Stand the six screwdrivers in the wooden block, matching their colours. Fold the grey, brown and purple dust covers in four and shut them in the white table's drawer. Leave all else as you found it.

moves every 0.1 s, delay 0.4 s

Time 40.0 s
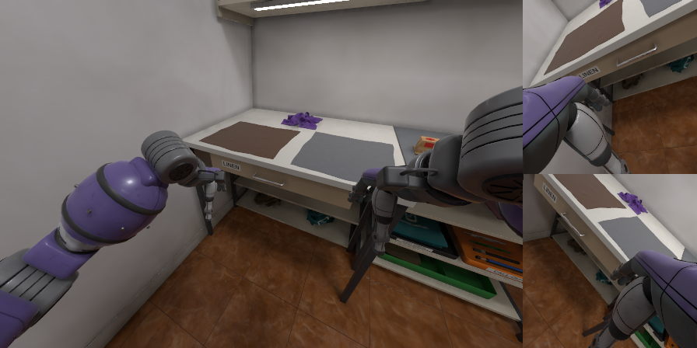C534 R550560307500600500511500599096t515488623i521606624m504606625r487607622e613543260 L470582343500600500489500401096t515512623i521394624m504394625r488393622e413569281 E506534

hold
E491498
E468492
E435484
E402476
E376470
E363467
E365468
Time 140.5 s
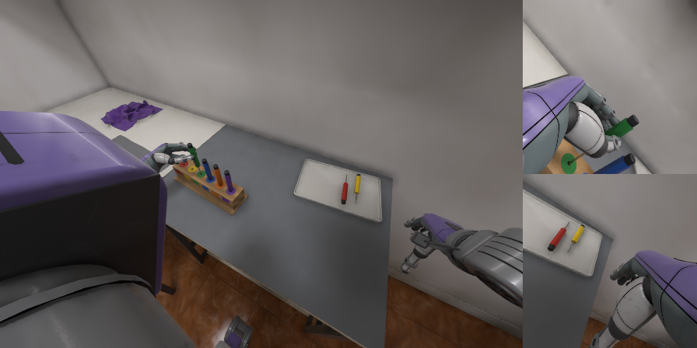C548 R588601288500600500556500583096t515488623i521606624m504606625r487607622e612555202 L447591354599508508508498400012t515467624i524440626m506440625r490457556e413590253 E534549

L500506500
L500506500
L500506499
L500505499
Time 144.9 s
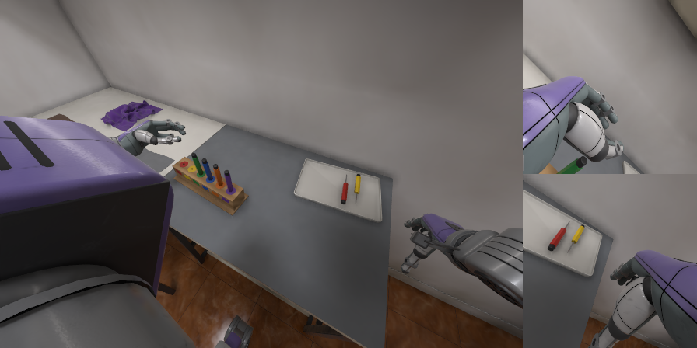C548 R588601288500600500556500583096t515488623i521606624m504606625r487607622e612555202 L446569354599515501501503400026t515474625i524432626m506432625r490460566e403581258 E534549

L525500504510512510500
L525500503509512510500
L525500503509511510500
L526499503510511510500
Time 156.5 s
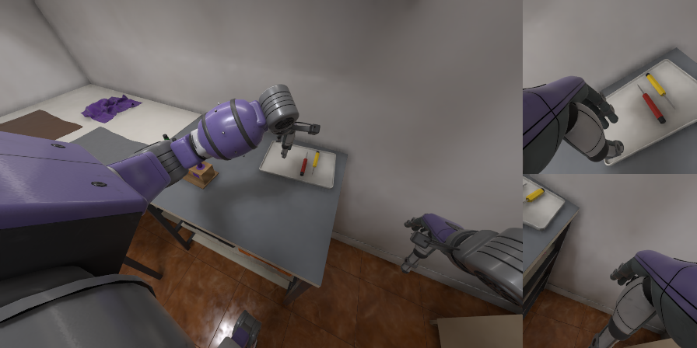C548 R588601288500600500556500583096t515488623i521606624m504606625r487607622e614555201 L522592361500600500471500404026t515474625i524432626m506432625r490460566e447569320 E534549

B506465498
B507464498
B507463498
B507462497
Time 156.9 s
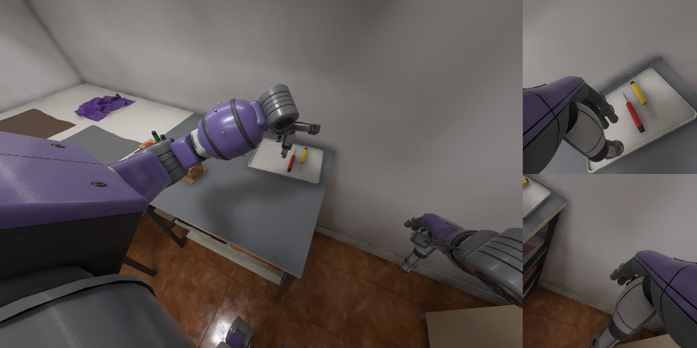C548 R588601288500600500556500583096t515488623i521606624m504606625r487607622e614555201 L522592361500600500471500404026t515474625i524432626m506432625r490460566e447569320 E534549

B507462497
B507462498
B506463498
B506464498
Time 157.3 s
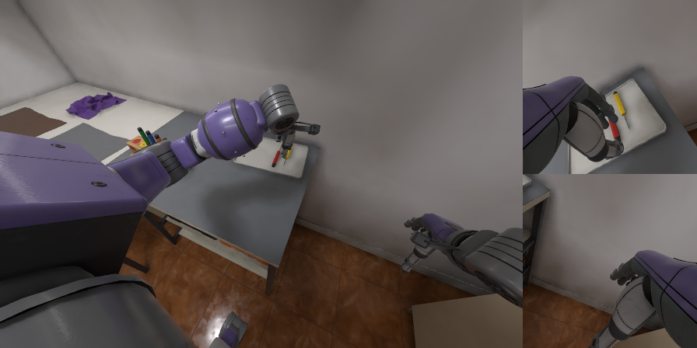C548 R588601288500600500556500583096t515488623i521606624m504606625r487607622e614555201 L522592361500600500471500404026t515474625i524432626m506432625r490460566e447569320 E534549

B506466498
B506467498
B506469498
B506471498
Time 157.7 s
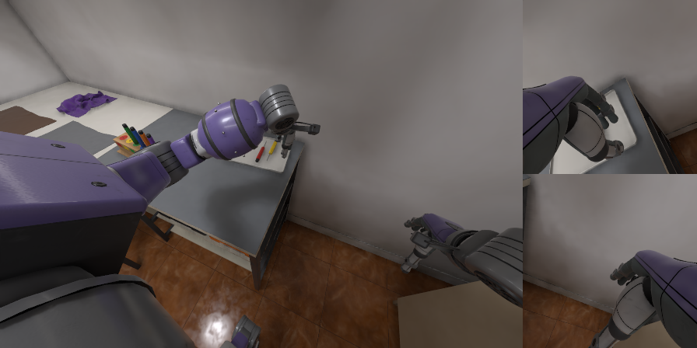C548 R588601288500600500556500583096t515488623i521606624m504606625r487607622e614555201 L522592361499600500471500404026t515474625i524432626m506432625r490460566e447569320 E534549

B505475498
B504478498
B503480499
B503483499
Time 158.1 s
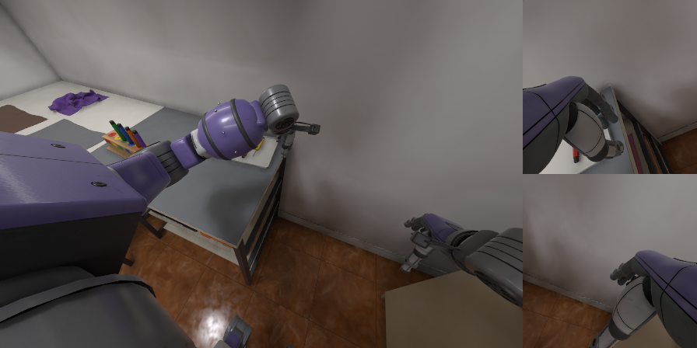C548 R588601288500600500556500583096t515488623i521606624m504606625r487607622e613555201 L522592361500600500471500404026t515474625i524432626m506432625r490460566e447569320 E534549

B502488499
B502491499
hold
B503498499
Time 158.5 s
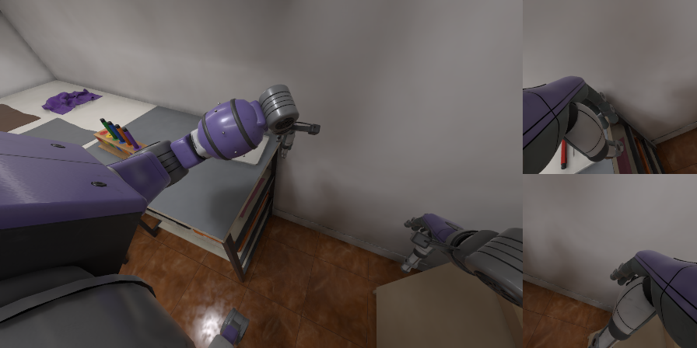C548 R588601288500600500556500583096t515488623i521606624m504606625r487607622e613555201 L522592361500600500471500404026t515474625i524432626m506432625r490460566e446569321 E534549

B514498495
B529495490
B540493486
B542493486
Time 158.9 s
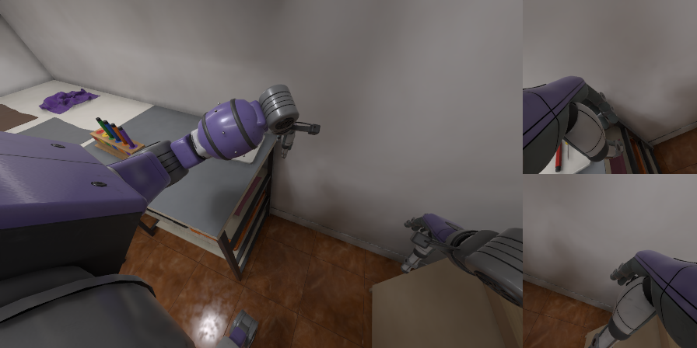C548 R588601288500600500556500583096t515488623i521606624m504606625r487607622e612555202 L522592361499600500471500404026t515474625i524432626m506432625r490460566e445569321 E534549

B533494489
B515497494
hold
hold
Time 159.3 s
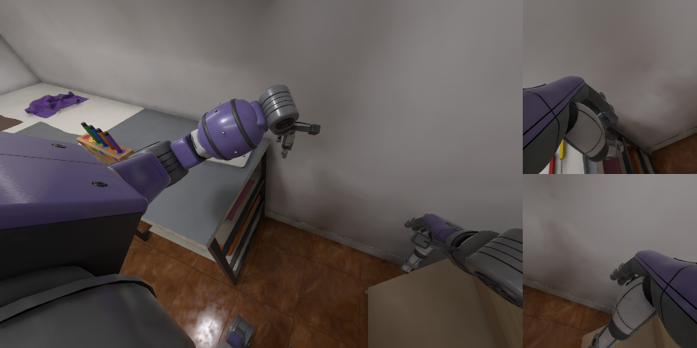C548 R588601288500600500556500583096t515488623i521606624m504606625r487607622e613555203 L522592361500600500471500404026t515474625i524432626m506432625r490460566e447569323 E534549

hold
hold
hold
hold
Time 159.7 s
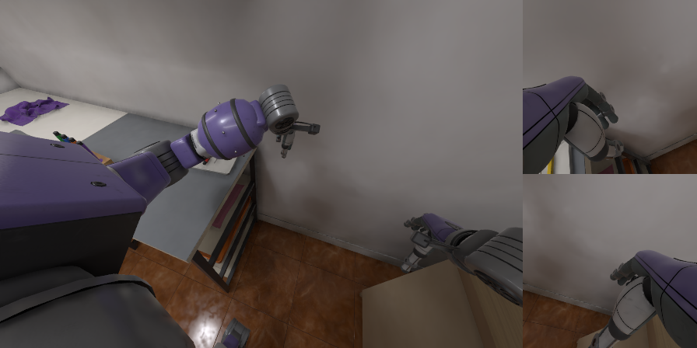C548 R588601288500600500556500583096t515488623i521606624m504606625r487607622e612555202 L522592361499600500471500404026t515474625i524432626m506432625r490460566e445569321 E534549

hold
hold
L495502504500496500500
L488503508500491500500
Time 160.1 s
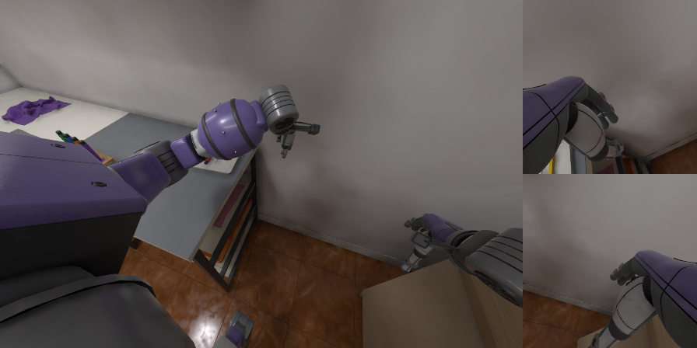C548 R588601288500600500556500583096t515488623i521606624m504606625r487607622e612555202 L522592361500600500471500404026t515474625i524432626m506432625r490460566e445569321 E534549

L482504511500487500500
L479505513500485500500
L478506514500484500500
L477506514500483500500
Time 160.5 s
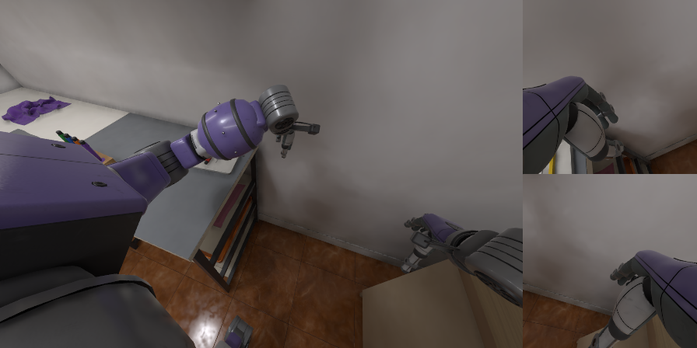C548 R588601288500600500556500583096t515488623i521606624m504606625r487607622e612555202 L520592362499600500475500403026t515474625i524432626m506432625r490460566e444569321 E534549

L478506514500484500500
L478506514500484500500
L477506514500483501500
L477506514500483501500
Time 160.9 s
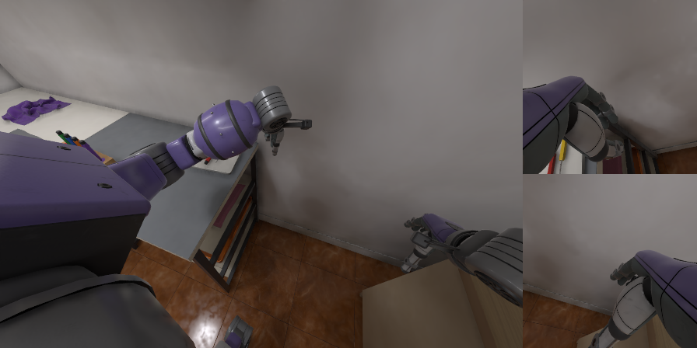C548 R588601288500600500556500583096t515488623i521606624m504606625r487607622e612555202 L511595368500600500498500400026t515474625i524432626m506432625r490460566e442569320 E534549

L478505514501484500500
L478505514501484500500e498497501
L477506514500483501500
L478506514500483500500
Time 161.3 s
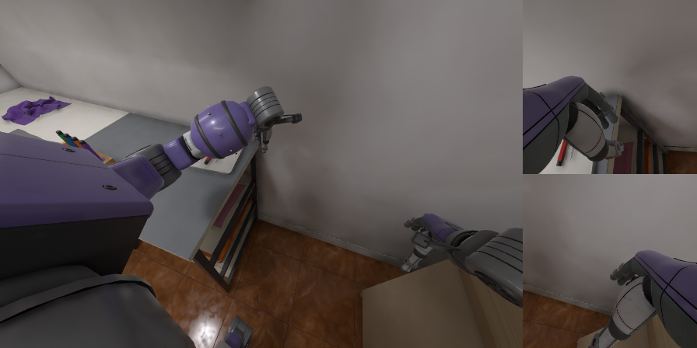C548 R588601288500600500556500583096t515488623i521606624m504606625r487607622e612555202 L501597374500600499523499403026t515474625i524432626m506432625r490460566e441570319 E534549

L479506514500484500500
L477505514500484500500
L478505514501484500500
L478506514501484501500
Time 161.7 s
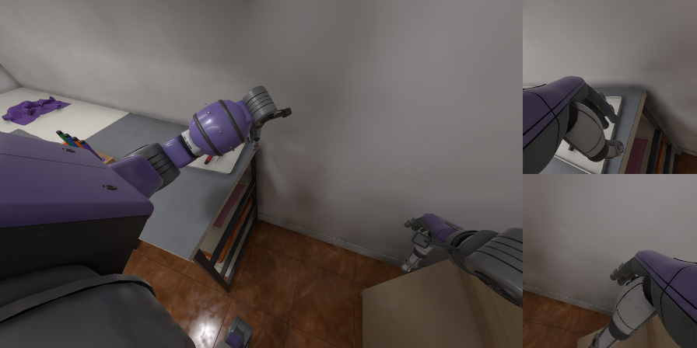C548 R588601288500600500556500583096t515488623i521606624m504606625r487607622e612555202 L491600380500600500547500412026t515474625i524432626m506432625r490460566e441569319 E534549

L478506514500484501500
L477506514500483500500
L478505514500484500500
L478505514500484500500
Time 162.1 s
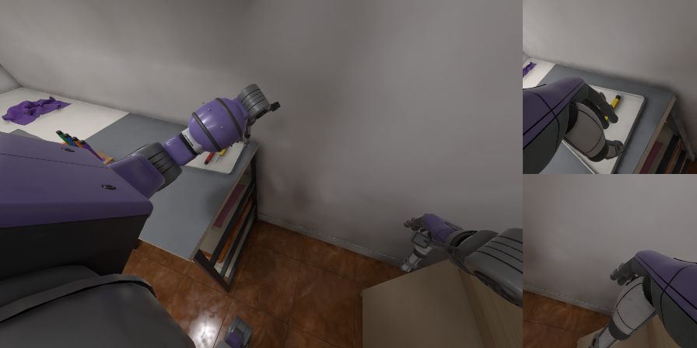C548 R588601288500600500556500583096t515488623i521606624m504606625r487607622e612555202 L481602387500600500567500426026t515474625i524432626m506432625r490460566e442569320 E534549

L478506514501484500500
L478506514501484500500
L478508515500484501500
L481511515500485501500
